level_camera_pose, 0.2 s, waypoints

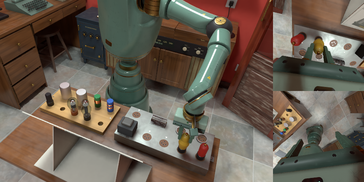R -433 304 1074, 0 100 0, -65 0 76, 110. L 223 658 498, 2 100 -2, -92 2 38, 31. Base. Camera 768, 4 66 75, 100 -6 0
R392576518500600500435500576110 L556664375502600498408502538031 B500500500

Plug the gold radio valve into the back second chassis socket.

R392576519 L556664375501600499408502540023
